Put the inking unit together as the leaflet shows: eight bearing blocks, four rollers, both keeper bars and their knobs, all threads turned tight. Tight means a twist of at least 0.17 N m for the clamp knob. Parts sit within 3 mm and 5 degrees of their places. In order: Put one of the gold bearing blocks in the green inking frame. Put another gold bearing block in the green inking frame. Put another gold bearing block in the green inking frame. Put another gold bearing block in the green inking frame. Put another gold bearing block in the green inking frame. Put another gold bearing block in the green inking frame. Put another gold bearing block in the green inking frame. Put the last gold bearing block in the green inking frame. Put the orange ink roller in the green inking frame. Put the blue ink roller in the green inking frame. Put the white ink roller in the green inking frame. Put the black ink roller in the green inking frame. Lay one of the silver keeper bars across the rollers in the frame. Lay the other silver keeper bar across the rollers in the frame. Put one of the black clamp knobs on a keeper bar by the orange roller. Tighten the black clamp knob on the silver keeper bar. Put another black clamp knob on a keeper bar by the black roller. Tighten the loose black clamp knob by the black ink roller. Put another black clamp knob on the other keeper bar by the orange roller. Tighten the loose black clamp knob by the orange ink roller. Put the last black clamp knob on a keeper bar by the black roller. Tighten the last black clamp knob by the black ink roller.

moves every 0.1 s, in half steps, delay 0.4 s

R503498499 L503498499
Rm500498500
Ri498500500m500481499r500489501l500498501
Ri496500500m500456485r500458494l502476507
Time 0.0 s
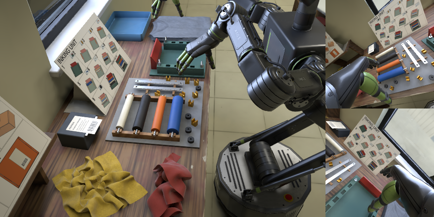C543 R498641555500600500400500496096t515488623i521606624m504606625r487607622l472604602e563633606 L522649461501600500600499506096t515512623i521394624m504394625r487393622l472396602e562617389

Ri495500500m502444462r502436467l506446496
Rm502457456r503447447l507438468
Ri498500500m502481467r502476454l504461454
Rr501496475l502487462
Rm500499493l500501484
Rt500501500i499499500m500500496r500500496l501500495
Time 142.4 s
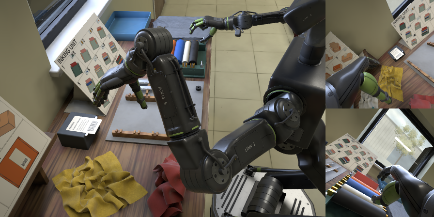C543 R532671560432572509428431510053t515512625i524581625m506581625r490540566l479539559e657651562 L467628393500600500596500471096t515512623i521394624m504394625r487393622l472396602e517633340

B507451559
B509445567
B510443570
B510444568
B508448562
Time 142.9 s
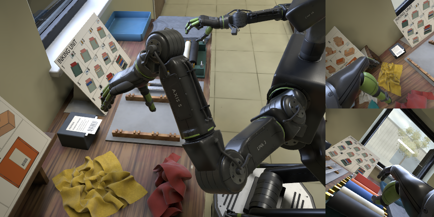C543 R524670562431572502428431502053t515512625i524581625m506581625r490540566l479539559e647651581 L477628389500600500598500481096t515512623i521394624m504394625r487393622l472396602e536632343

B507457553
B505468540
B503481523
hold
hold
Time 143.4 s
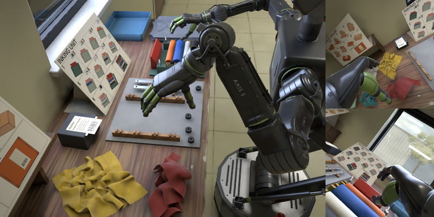C543 R507671565432572486429431486053t515512625i524581625m506581625r490540566l479539559e625651608 L500627387500600500600500504096t515512623i521394624m504394625r487393622l472396602e565633353

hold
hold
hold
hold
hold
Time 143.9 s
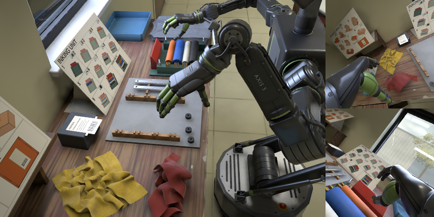C543 R500670564434572481430431481053t515512625i524581625m506581625r490540566l479539559e614651617 L507628385500600500599500512096t515512623i521394624m504394625r487393622l472396602e575633358

hold
R496496486502490492500t500504500i500496500m500496500
R493494473505480487500t500505500i500495500m500495500
R488490454506474485500i500495500m500495500
R484492433507470483500t500504500i500495500m500495500e440454488 Le500500500
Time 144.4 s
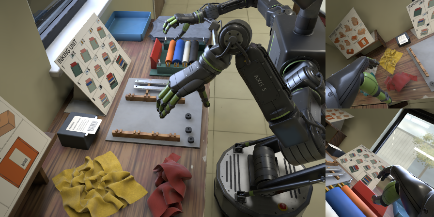C543 R500671565434572481430431481053t515512625i524581625m506581625r490540566l479539559e615651617 L508628386500600500599500511096t515512623i521394624m504394625r487393622l472396602e575633358

R480494415510468483500t500504500i500495500m500495500
R479496409510470483500t500504500
R480498407510470483500t500501500i500499500m500499500
R480498407512468484500t500506499i500497499m500497499
R480498407513468485500t500501500i500499500m500499500
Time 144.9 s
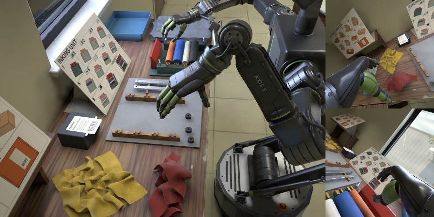C543 R498670555446580473428440465043t515517625i524575625m506575625r490540566l479539559e606644616 L508628386500600500599500511096t515512623i521394624m504394625r487393622l472396602e575633358

R480498407513470485500t500507499i500497500m500496499r500500499l500500499
R480502407515470486500t500499500i500501500m500501500r500500501l501500500e413488438
R480508407516468488500i500501500e416490430
R482526416516468488500r500500501l500500501e422502427
R487548427516470488500
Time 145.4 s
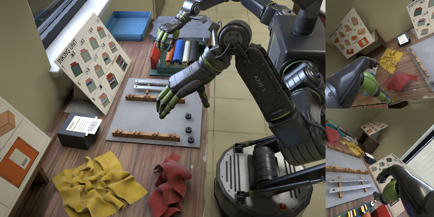C543 R492670527470591471435458437032t515523624i524570625m506570625r490540566l479539559e577637603 L507628386500600500599500511096t515512623i521394624m504394625r487393622l472396602e575633358

R489566447517470491500
R494574466517470494500
R497568482517470494500
R498552492519470495500
R499534497519470495500
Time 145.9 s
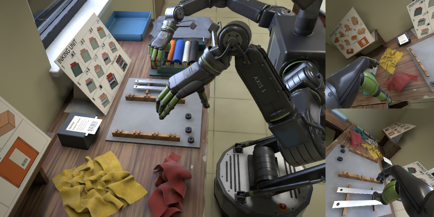C543 R487678505489597479453477415034t515522624i524571625m506571625r490540566l479539560e557639584 L507628386500600500599500511096t515512623i521394624m504394625r487393622l472396602e575633358

R501518498521470496500
R503506499515478497500e480488458
R502500501507490500500
hold
hold
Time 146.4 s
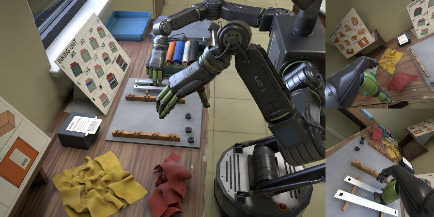C543 R486693501499600495478495403034t515522624i524571625m506571625r490540566l478539560e549645571 L507628386500600500599500511096t515512623i521394624m504394625r487393622l472396602e575633358

hold
hold
R502512501t500505500i500496500m500496500
R499524502
R500528504i500496500m500496500
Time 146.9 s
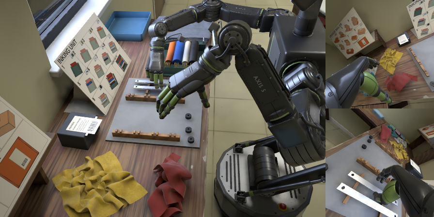C543 R486694502500600500486500401034t515522624i524571625m506571625r490540566l478539560e548644569 L507628386500600500599500511096t515512623i521394624m504394625r487393622l472396602e574633358

R500524504t500504500i500496500m500496500
R501516503t500503500i500496500m500496500
R502510501t500503500i500496500m500496500
Rt500503500i500496500m500496500
Rt500503500i500496500m500496500
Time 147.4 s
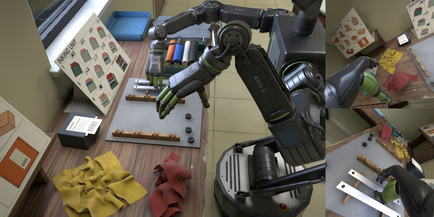C543 R486698502500600500485500401026t515526624i524567625m506568625r490540566l478539560e548646569 L507628386500600500599500511096t515512623i521394624m504394625r487393622l472396602e574633358

Rt500504500i500495500m500496500
Rt500499500i499500500m500498500
Rt500506498i499498499m500498499r500500499l500500499
Rt501513496i499495498m500496498r500500497l501500497
R502498504t502518494i499492497m500493496
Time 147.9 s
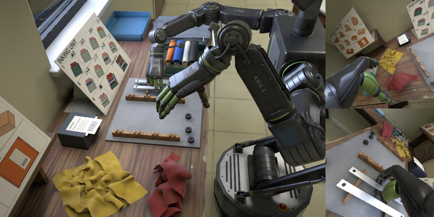C543 R486701502500600500485500401016t515530624i524561625m506562625r490540566l478539560e548648569 L507628386500600500599500511096t515512623i521394624m504394625r487393622l472396602e574633358

Rt502516495r500500497
Rm499492497r500500497l501500497
Rr500500497
Rt501515495r500500497
Ri499492498m500493497r500500497l500500498
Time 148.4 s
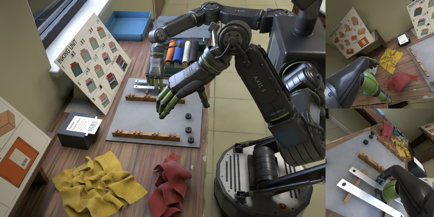C543 R486701502500600501485500401013t515532624i524561625m506561625r490540564l479539557e548648569 L507628386500600500599500511096t515512623i521394624m504394625r487393622l472396602e574633358

R503486502
R503464502
R509440512r500501498l500501498
R522422526e516456528
R537422547499500502500
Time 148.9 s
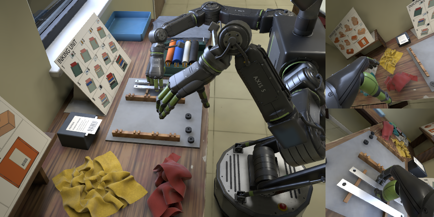C543 R486700502500600501485500401013t515532624i524560625m506560625r491540559l479539554e548648569 L507628386500600500599500511096t515512623i521394624m504394625r487393622l472396602e574633358

R552440565r499501499l500501499
R563468578500500500500
R568484583e561490579
R569494581500500500500r500502499l500501499
R564496577
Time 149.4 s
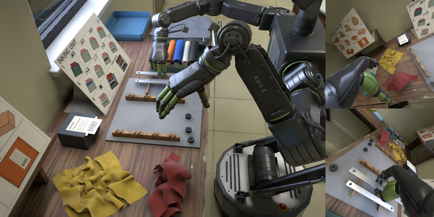C543 R492684509499600500485500401013t515532624i524560625m506560625r491540557l479540552e552640576 L507628386500600500599500511096t515512623i521394624m504394625r487393622l472396602e575633358

R554500566502498501500
R539504548
R523506527
hold
hold
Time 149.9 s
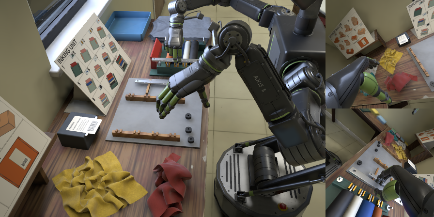C543 R510681531497600501486500401013t515532624i524560625m506560625r490543556l478542550e571639599 L508628386500600500599500511096t515512623i521394624m504394625r487393622l472396602e575633358

hold
hold
R502502501496500500500
R503506499492502498500
R502508501494502499500
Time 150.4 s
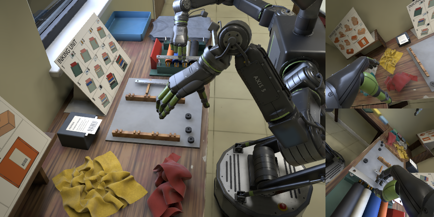C543 R512682535497600501486500401013t515532624i524560625m506560625r490543556l478542550e574640602 L507628386500600500599500511096t515512623i521394624m504394625r487393622l472396602e575633358

R502506501
R502510501
R502512501
R502508501
hold
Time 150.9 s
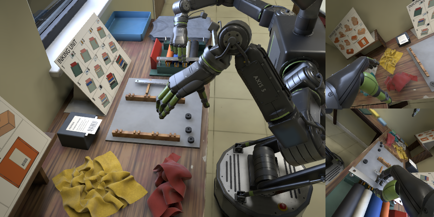C543 R512684534498600497485497401013t515532624i524560625m506560625r490543556l478542550e575642602 L507628386500600500599500511096t515512623i521394624m504394625r487393622l472396602e575633358

hold
hold
R503504502499500502500e502494501
R503510502
R503508502
hold
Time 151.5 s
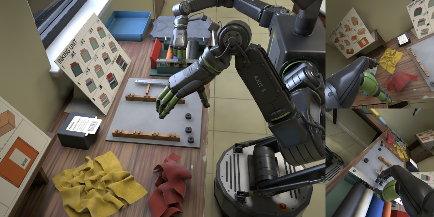C543 R512687534498600497485497401013t515532624i524560625m506560625r490543556l478542550e575642602 L507628386500600500599500511096t515512623i521394624m504394625r487393622l472396602e575633358

hold
hold
R502500501502500501500t502512496i499493497
Rt501505499i500497499m500497499
Rt500499500i500501500m500501500
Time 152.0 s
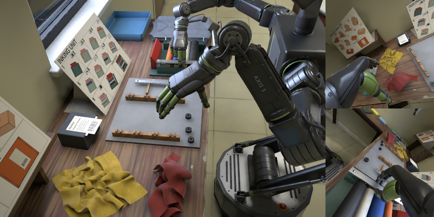C543 R512688534498600497485496401013t514532624i524560625m506561625r490543556l478542550e575642603 L507628386500600500599500511096t515512623i521394624m504394625r487393622l472396602e575633358

R503498502497500501500t500497500i500503500m500503500
R503494502t500495500i500505500m500505500
R500488500t501490501i500511500m500510500r500500503l500499503
R486478488500500500500t501490501i500509500r500499504
R470472471t501495500m500505500r500498507l501498506
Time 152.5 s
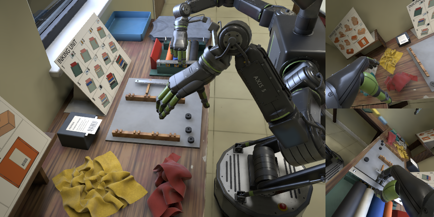C543 R512688534497600497486497401016t514531624i524562625m506562625r490543556l478542550e575642603 L507628386500600500599500511096t515512623i521394624m504394625r487393622l472396602e575633358

R447478451503500499500t500499500i500501500l500499503
R430490437r500500504
R424506431503500499500r500500502l501499503
R429518436r500500502e435502421
R444536449500500500500e448510430
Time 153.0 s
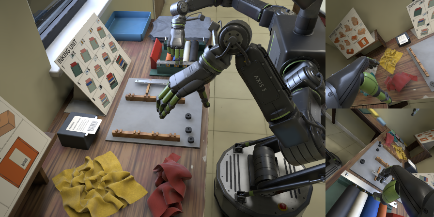C543 R508684530497600497485497401035t515522624i524572625m506572625r490541561l478540555e572641600 L508628386500600500599500511096t515512623i521394624m504394625r487393622l472396602e575633358

R462548466502500501500r500500502l500500502
R483544486503500499500r500499501
R495528497
hold
R502504501
